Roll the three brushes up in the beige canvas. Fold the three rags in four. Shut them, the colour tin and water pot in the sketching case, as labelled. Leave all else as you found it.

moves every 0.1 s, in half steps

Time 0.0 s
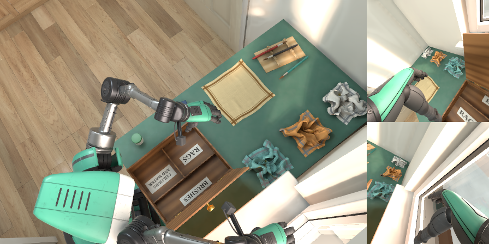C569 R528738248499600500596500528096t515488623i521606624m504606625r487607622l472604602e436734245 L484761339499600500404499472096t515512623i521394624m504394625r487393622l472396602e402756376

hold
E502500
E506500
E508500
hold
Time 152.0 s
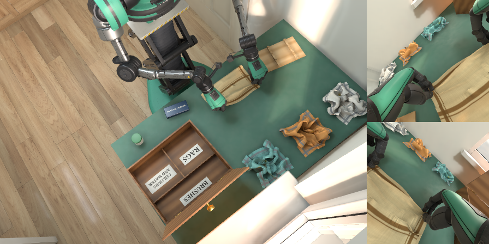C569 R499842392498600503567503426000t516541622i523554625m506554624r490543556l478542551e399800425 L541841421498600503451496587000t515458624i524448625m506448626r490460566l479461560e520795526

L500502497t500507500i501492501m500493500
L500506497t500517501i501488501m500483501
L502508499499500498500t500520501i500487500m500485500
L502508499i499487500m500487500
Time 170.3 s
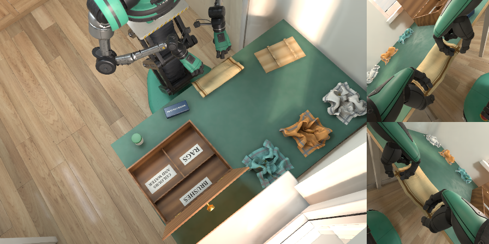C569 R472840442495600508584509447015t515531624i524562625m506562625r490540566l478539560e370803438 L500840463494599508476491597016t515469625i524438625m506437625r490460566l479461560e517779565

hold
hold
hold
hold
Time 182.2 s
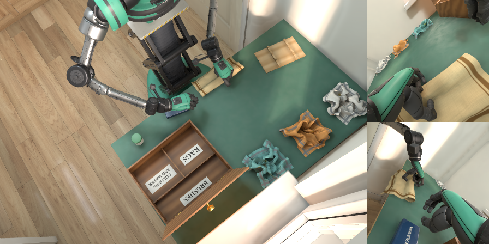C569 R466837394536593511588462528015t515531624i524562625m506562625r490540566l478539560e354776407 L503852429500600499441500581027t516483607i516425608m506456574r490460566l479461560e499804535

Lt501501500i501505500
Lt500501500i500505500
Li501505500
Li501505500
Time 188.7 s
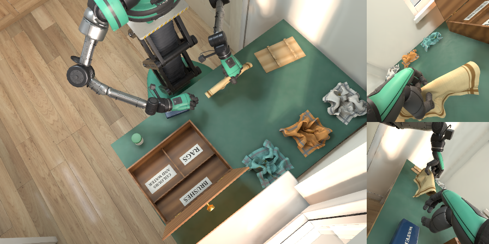C569 R466837394536593511588462528015t515531624i524562625m506562625r490540566l478539560e354776407 L512826417500600499441501581004t518468607i519443610m506455563r490457556l478458551e505803519

L515490480
L516488479
L515490480
L515490480
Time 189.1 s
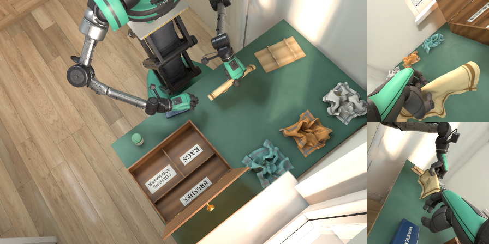C569 R466837394536593511588462528015t515531624i524562625m506562625r490540566l478539560e354776407 L516824413500600500441501581004t518468607i519443610m506455563r490457556l478458551e507802514

L515492480
L516490479
L516492479
L515492480
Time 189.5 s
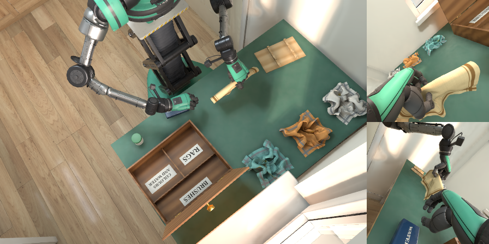C569 R466837394536593511588462528015t515531624i524562625m506562625r490540566l478539560e354776407 L519823408500600500441500581004t518468607i519443610m506455563r490457556l478458551e508801510

L509496489
L505496496
hold
hold
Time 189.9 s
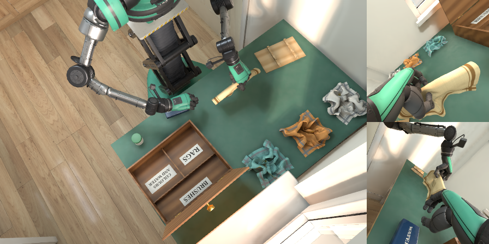C569 R466837394536593511588462528015t515531624i524562625m506562625r490540566l478539560e354776407 L520822407500600500441501581004t518468607i519443610m506455563r490457556l478458551e508801508

hold
hold
hold
hold
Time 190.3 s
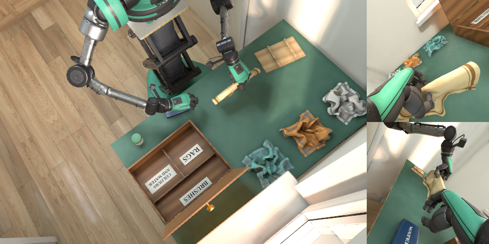C569 R466837394536593511588462528015t515531624i524562625m506562625r490540566l478539560e354776407 L520822407500600499441501581004t518468607i519443610m506455563r490457556l478458551e508801508

hold
hold
hold
hold
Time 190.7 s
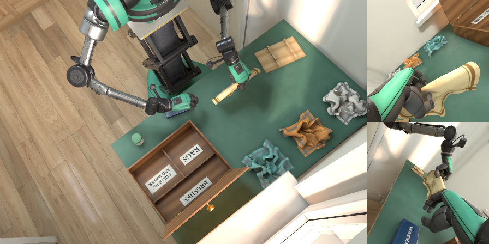C569 R466837394536593511588462528015t515531624i524562625m506562625r490540566l478539560e354776407 L520822407500600499441501581004t518468607i519443610m506455563r490457556l478458551e508801508

hold
L502506499495500497500
L502512496488500492500
L503516495484500487500
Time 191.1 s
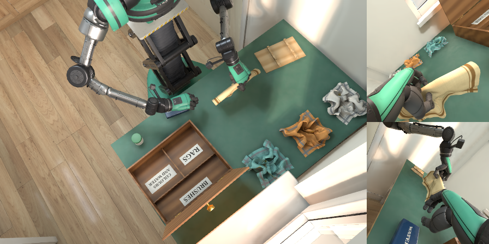C569 R466837394536593511588462528015t515531624i524562625m506562625r490540566l478539560e354776407 L520823406502600497441503581004t518468607i519443610m506455563r490457556l478458551e508801510

L503514495484500487500
L503514495484500487500
L503514497484500490500
L497514505488500492500
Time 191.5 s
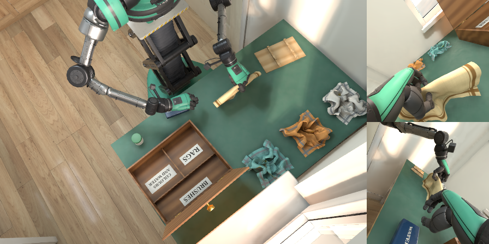C569 R466837394536593511588462528015t515531624i524562625m506562625r490540566l478539560e354776407 L521826405510598486442518580004t518468607i519443610m506455563r490457556l478458551e506802515

L490516513492500494500
L486514517493500495500
L485516520495500497500e496500529
L487516519495500497500
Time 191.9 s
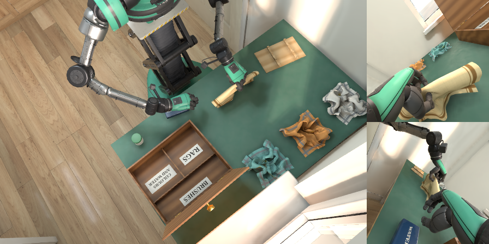C569 R466837394536593511588462528015t515531624i524562625m506562625r490540566l478539560e354776407 L519830408515597480443525578004t518468607i519443610m506455563r490457556l478458551e505803521

L487514519496500495500
L485512520
L485508520
L487506519
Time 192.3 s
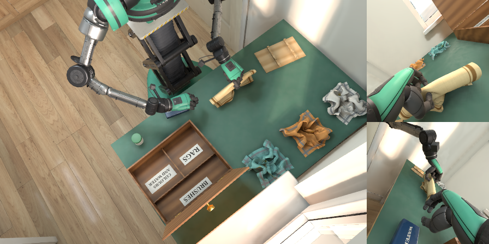C569 R466837394536593511588462528015t515531624i524562625m506562625r490540566l478539560e354776407 L517832411517596478444528578004t518468607i519443610m506455563r490457556l478458551e503803526

L485506520
L485506520
L484506518
L484506518
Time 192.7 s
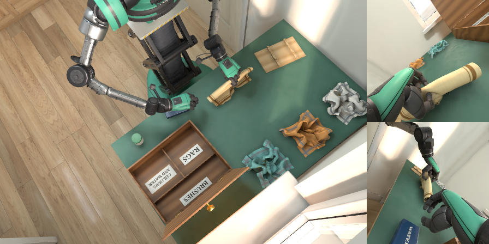C569 R466837394536593511588462528015t515531624i524562625m506562625r490540566l478539560e354776407 L514833415516596478443528578004t518468607i519443610m506455563r490457556l478458551e502804530

L485506520
L485506520501500502500
L487508519503500503500
L487508519503500503500
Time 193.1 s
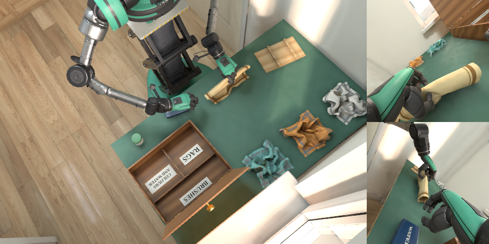C569 R466837394536593511588462528015t515531624i524562625m506562625r490540566l478539560e354776407 L511835419515596479443526578004t518468607i519443610m506455563r490457556l478458551e500803534

L487506519504500502500
L485506520505500503500
L485506520505500503500
L487508519
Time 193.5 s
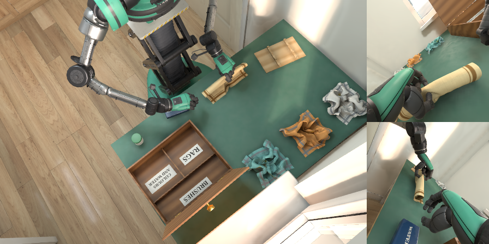C569 R466837394536593511588462528015t515531624i524562625m506562625r490540566l478539560e354775407 L508837424513597481443523579004t518468607i519443610m506455563r490457556l478458551e499803537

L486508517503500503500
L491504511503500503500
hold
hold
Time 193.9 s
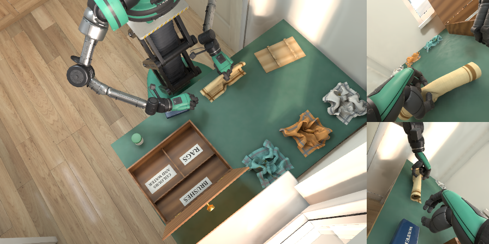C569 R466837394536593511588462528015t515531624i524562625m506562625r490540566l478539560e354775407 L506838426512598483442521579004t518468607i519443610m506455563r490457556l478458551e498803539

hold
L497506505503500500500e507498502
L493514511504500502500
L492518515505500503500
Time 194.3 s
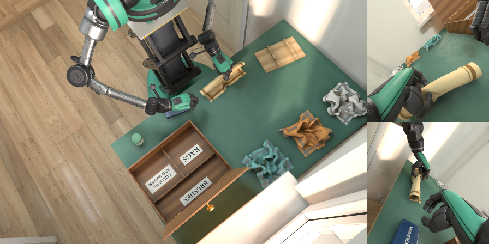C569 R466837394536593511588462528015t515531624i524562625m506562625r490540566l478539560e354776407 L505839427512598484442520579004t518468607i519443610m506455563r490457556l478458551e499803539

L490518513505500506500
L490516513505500503500
L490516513505500503500
L492514509508500506500
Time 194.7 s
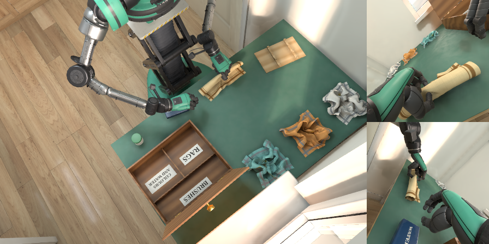C569 R466837394536593511588462528015t515531624i524562625m506562625r490540566l478539560e354776407 L503842430509599488442516580004t518468607i519443610m506455563r490457556l478458551e498803540

L497512505513500510500
L498510504515500511500
L497510505515500511500
L497510505515500511500
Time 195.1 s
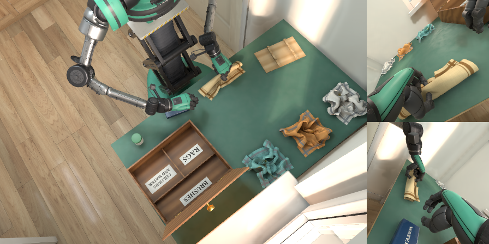C569 R466837394536593511588462528015t515531624i524562625m506562625r490540566l478539560e354775407 L502845431503600496441505581004t518468607i519443610m506455563r490457556l478458551e499803538

L497508503515500511500
L499506498516500513500
L502504496519500513500
L505504493519500513500
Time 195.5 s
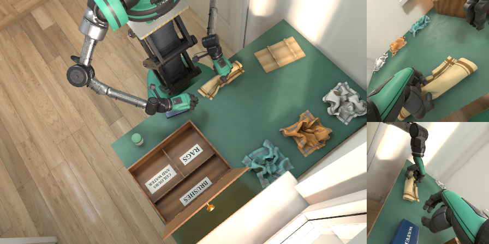C569 R466837394536593511588462528015t515531624i524562625m506562625r490540566l478539560e354775407 L502847432494600507442491581004t518468607i519443610m506455563r490457556l478458551e499804532

L505504493519500513500
L505504496519500513500
L503504495517500514500
L503504495517500514500
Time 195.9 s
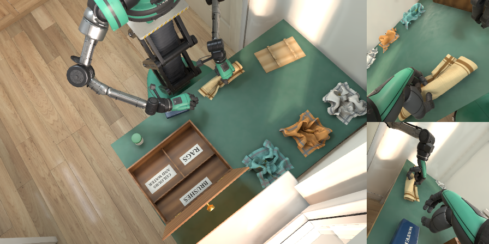C569 R466837394536593511588462528015t515531624i524562625m506562625r490540566l478539560e354775407 L502848431484596522444473578004t518468607i519443610m506455563r490457556l478458551e500804525

L503504495519500513500
L503504497512500508500
hold
hold
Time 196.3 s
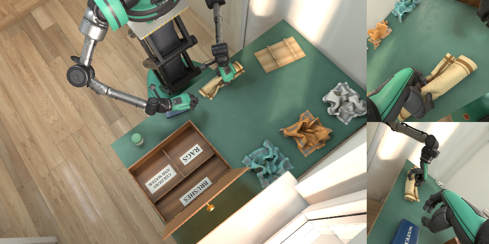C569 R466837394536593511588462528015t515531624i524562625m506562625r490540566l478539560e354775407 L502849431478593530446463575004t518468607i519442610m506455563r490457556l478458551e501804520

hold
L500498500499500498500
L500498500495500497500t500495497i501507496m500500502r500501502l500501501
L500498500493500495500t500501498i500498497m500500506r500501504l501501503
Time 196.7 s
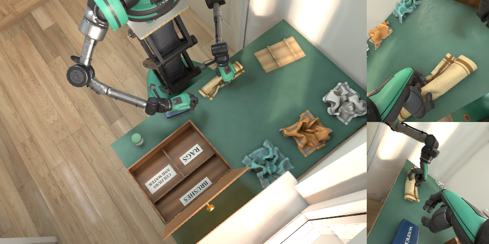C569 R466837394536593511588462528015t515531624i524562625m506562625r490540566l478539560e354775407 L503848431479593529445464576004t518468607i519442610m506455563r490457556l478458551e501804521

L498498501493500495500t500499499i500498498m500503509r500504507l501502507
L498498501493500495500t500505500i499492498m500501509r500502508l500501505
L498498501493500495500t500502501i499495500l500501503
L500498503493500495500t499507501i498491499l500500502
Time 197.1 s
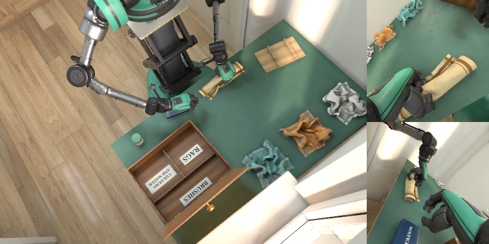C569 R466837394536593511588462528015t515531624i524562625m506562625r490540566l478539560e354776407 L502848431482595524444470577010t518471607i518435608m506457573r490460565l478461557e500805523

L500498503493500495500t499502500i499498500
L500498503493500495500t499507500i499494500r500500501l500500502
L498496501495500497500t498509500i499491500
Lt499509501i499489501
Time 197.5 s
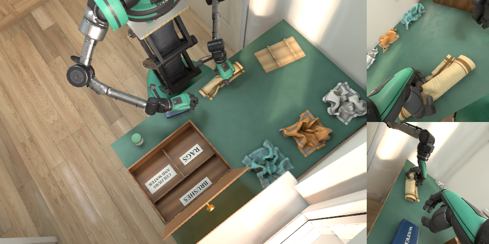C569 R466837394536593511588462528015t515531624i524562625m506562625r490540566l478539560e354776407 L502848431485597520443475579017t517476607i517430608m506456574r490460566l478461559e500804526

L498500501499500498500t499508501i499492501
hold
L500498500
L500490503495500497500
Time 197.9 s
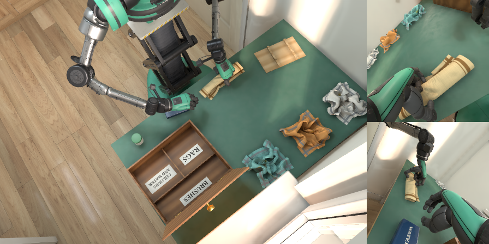C569 R466837394536593511588462528015t515531624i524562625m506562625r490540566l478539560e354776407 L502848431486597519443476579032t516485608i516421609m506456574r490460566l478461559e500804526

L497480505491500492500
L494476508487500490500
L495474507485500489500
L495476507485500489500
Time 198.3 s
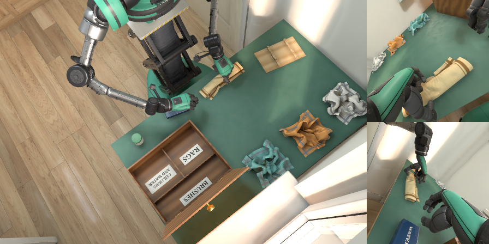C569 R466837394536593511588462528015t515531624i524562625m506562625r490540566l478539560e354776407 L502844432491599512442485580032t516486608i516421609m506456574r490460566l478461559e500804531

L495476507487500490500e505496525
L495476507487500490500
L495478507487500490500
L495486504492500494500
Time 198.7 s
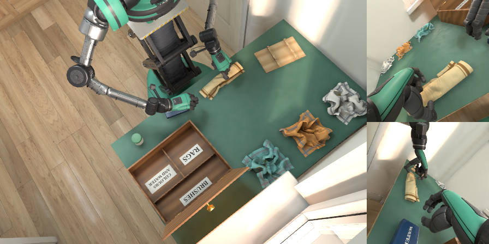C569 R466837394536593511588462528015t515531624i524562625m506562625r490540566l478539560e354776407 L501839433498600502441497581032t516486608i516421609m506456574r490460566l478461559e500803537

L498494501
hold
hold
hold
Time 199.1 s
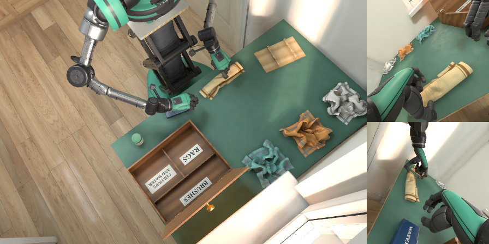C569 R466837394536593511588462528015t515531624i524562625m506562625r490540566l478539560e354776407 L501838433500600500441500581032t516486608i516421609m506456574r490460566l478461559e500803537

Lt514493504i500492503m500500505r500500501
Lt539474502i501473507m498490532r500502514l501502505
Lt552453490i506451498m497447551r496476546l497493529
Lt541437474i507448486m498402530r493426548l487458544
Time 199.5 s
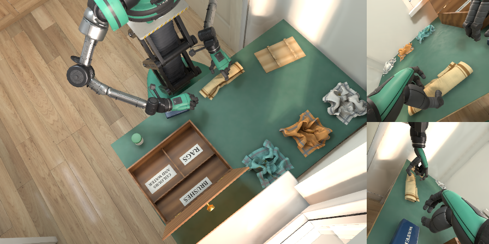C569 R466837394536593511588462528015t515531624i524562625m506562625r490540566l478539560e354776407 L501838433500600500441500581029t541473613i516403615m506454594r490462574l479462562e500803537

Lt510436465i508464483m500401496r492395514l479423525
Lt492454471i506486490l483424498
Lt483474484i505495495l495453482
Lt488489494m500494494r500490491l500485488
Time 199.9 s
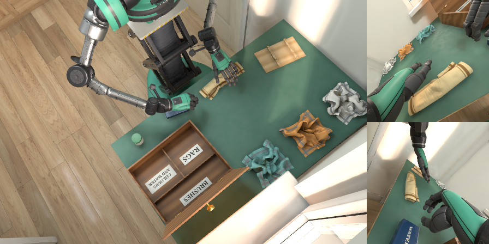C569 R466837394536593511588462528015t515531624i524562625m506562625r490540566l478539560e354776407 L501838433500600500441500581033t566403576i525359600m504350605r482360602l459385593e500803537

L498500501499500498500t492495498m500498498l501496495
L497510505493504495500t496498500i500499499
L495520512488508492500t498500501r500499499
L494524515484512490500r500499498
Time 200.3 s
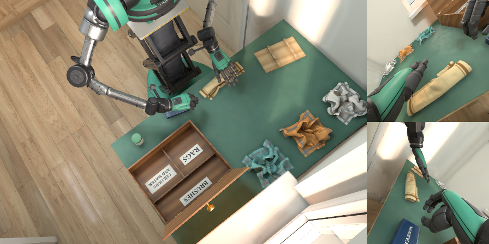C569 R466837394536593511588462528015t515531624i524562625m506562625r490540566l478539560e354776407 L501840434503600496443505582029t555396574i527357597m504347602r482355597l460378585e500802541

L492524515484512490500
L492526515482512491500
L493526514483512488500r500499498
L494526515483512488500
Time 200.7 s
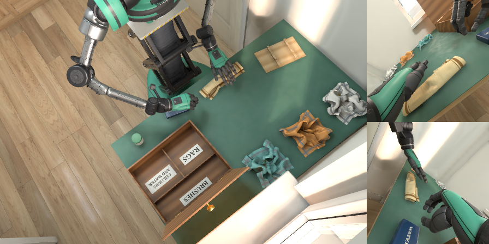C569 R466837394536593511588462528015t515531624i524562625m506562625r490540566l478539560e354776407 L499845436509598483452520585030t555396574i527357597m504347602r482357600l460377585e501799550

L493526514484510490500
L494526515484510490500r500498497
L493524514484512490500
L494526515483512488500
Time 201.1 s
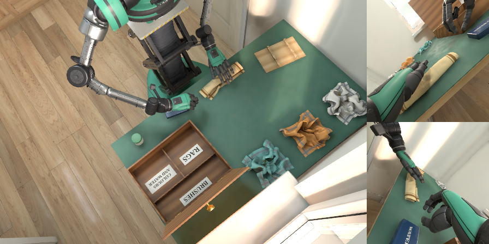C569 R466837394536593511588462528015t515531624i524562625m506562625r490540566l478539560e354776407 L498849439514595472459531586030t555396574i527357597m504347602r482358601l460377585e499796556

L494526515483510488500
L492526515484510490500
L493526514484512490500e471494519
L493526514484512490500e464496517
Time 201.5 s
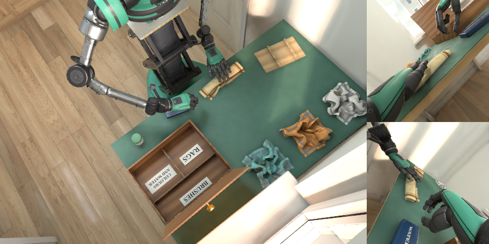C569 R466837394536593511588462528015t515531624i524562625m506562625r490540566l478539560e354776407 L497855441519589458470546584030t555396574i527357597m504347602r483358601l460377585e493795561

L494526515484510490500e462498514
L495518509491506495500e474500506
Le491500502
hold
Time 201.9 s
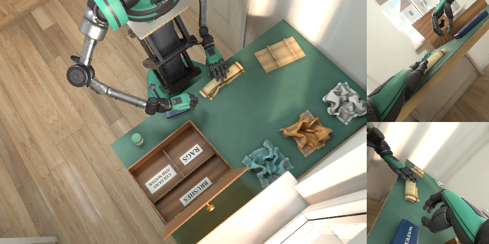C569 R466837394536593511588462528015t515531624i524562625m506562625r490540566l478539560e354775407 L496858443520585451476553581030t555396574i527357597m504347602r483358601l460377585e488794563

hold
L498504504502500499500
L495510507503500500500
L494512508504500502500
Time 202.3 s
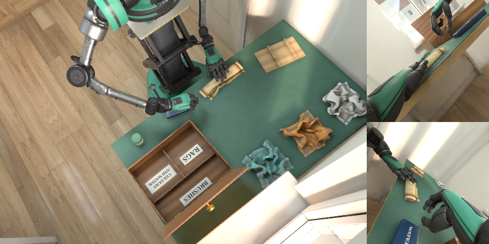C569 R466837394536593511588462528015t515531624i524562625m506562625r490540566l478539560e354776407 L495860444520585452476552582030t555396574i527357597m504347602r483358601l460377585e488794563

L495510507504500502500
L497508505
L498506501
L500506500r500497496
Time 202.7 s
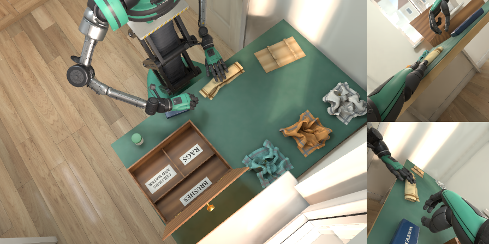C569 R466837394536593511588462528015t515531624i524562625m506562625r490540566l478539560e354776407 L495861444520586453476551583030t555396574i527357597m504347602r483357600l460377585e487794563

L500506500r500497496
Lr500497495
Lr500496495
Lr500496494
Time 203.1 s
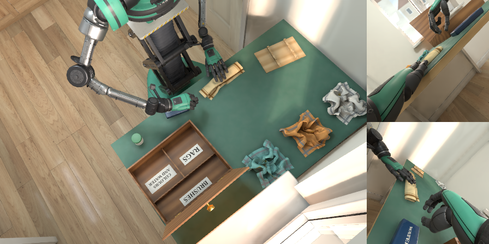C569 R466837394536593511588462528015t515531624i524562625m506562625r490540566l478539560e354776407 L495862444520586453476551583030t555396574i527356596m504346602r483355598l460377585e487795563

Lr500497494
Lr500498497
Lr500499498
Li500501502
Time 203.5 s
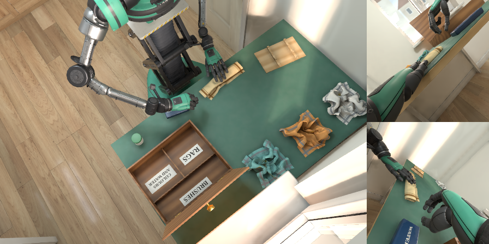C569 R466837394536593511588462528015t515531624i524562625m506562625r490540566l478539560e354776407 L495862444520586453476551583030t555396574i527356596m504346602r483356598l460377585e487795563

L503500495r499499498
L507500489
L511500485i501500500
L511502485r500497496
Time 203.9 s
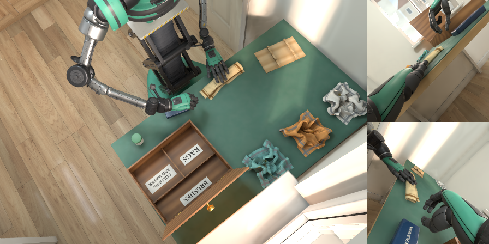C569 R466837394536593511588462528015t515531624i524562625m506562625r490540566l478539560e354776407 L496862442520586453476551583030t555396574i527356596m504346602r482357600l460377585e488795561

L511502485i501500499r500497495
L511502485i500500499r500497495
L513500487r500498495
L511502488i500500498r500498497
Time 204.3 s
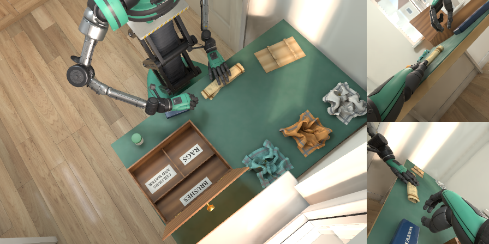C569 R466837394536593511588462528015t515531624i524562625m506562625r490540566l478539560e354776407 L499862439520586453476551582030t555396574i527356597m504346602r482355597l460377585e488797559

L510502487i500500498r500498497
L510502487i500500498r500501501
L508502491i500499496
Li500498495
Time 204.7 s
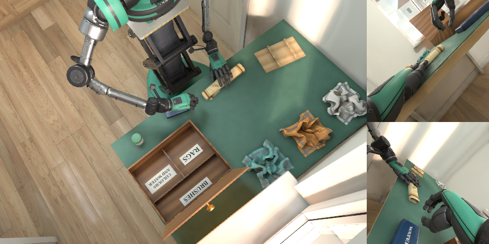C569 R466837394536593511588462528015t515531624i524562625m506562625r490540566l478539560e354776407 L500862437520586453476551583030t555396574i527355595m504346602r482355597l460377585e489798557

Li500497494
Li500501500
Li500502503
Li500502504
